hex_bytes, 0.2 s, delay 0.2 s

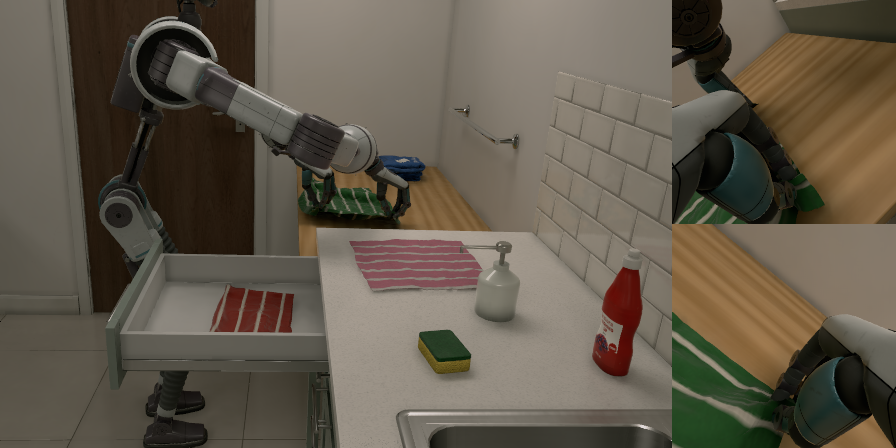R 217 653 2000, 3 100 1, 97 -3 23, 0, tips 22 50 151, 30 68 153, 6 69 153. L -28 627 1994, 6 100 -1, -98 7 21, 0, tips 21 -50 151, 29 -68 154, 6 -68 153. Base. Camera 1503, 2 33 94, 100 -5 0

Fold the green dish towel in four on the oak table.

8078097AC800800800FFF800800800800800800800800800800800800800800800FF3800800800800800800800800800800800800
